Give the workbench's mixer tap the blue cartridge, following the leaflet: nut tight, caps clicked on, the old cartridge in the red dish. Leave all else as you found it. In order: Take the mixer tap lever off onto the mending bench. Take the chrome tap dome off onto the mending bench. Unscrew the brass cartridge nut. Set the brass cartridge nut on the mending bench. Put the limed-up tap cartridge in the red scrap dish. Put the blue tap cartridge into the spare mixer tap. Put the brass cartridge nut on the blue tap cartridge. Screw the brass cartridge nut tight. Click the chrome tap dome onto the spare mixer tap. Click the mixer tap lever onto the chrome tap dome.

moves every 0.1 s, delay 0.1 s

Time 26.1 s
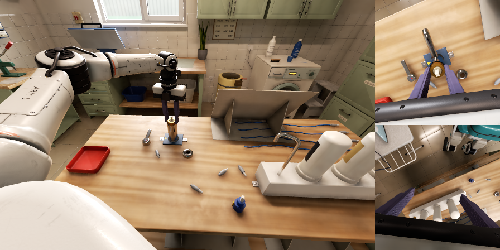C538 R603517261500600500418500557128e595481193 L479605388500600500599500486038e428529333 E535538

L501501499500448500500e501495499
L501501499500448500500
L501501499500447500500
L501501499500447500500
L501501499500447500500
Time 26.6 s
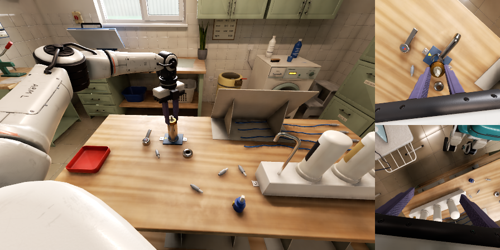C538 R603517261500600500418500557128e595481193 L479604388500600500567500575038e429527332 E535538

L501501499500447500500
L501501499500447500500
L501501499500447500500e503494500
L501501499500451500510
L501501499500469500509
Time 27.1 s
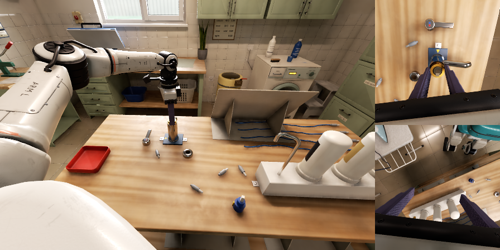C538 R603517261500600500418500557128e595481193 L479604388500600500475500597038e430526332 E535538

hold
L501501499500498500500
L500500500500503500500
L500500500500522500500
L500500501500541500500
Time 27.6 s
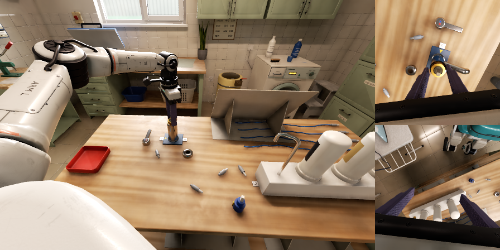C538 R603517261500600500418500557128e595481193 L479605387500600500464500593047e430525332 E535538

L500500501500550500500
L500500500500552500500
L499501499500552500500
L500500500500552500500
L500500500500552500500e500500500
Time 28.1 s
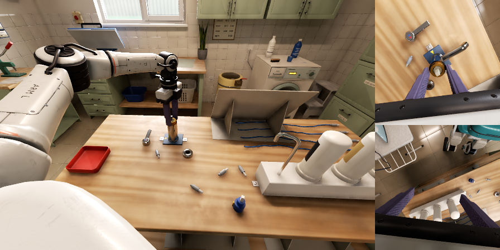C538 R603517261500600500418500557128e595481193 L479605387500600500554500584047e429527333 E535538

L500500500500552500500
L500500500500552500500
L500500500500552500500
L500500500500552500500
L500500500500552500500
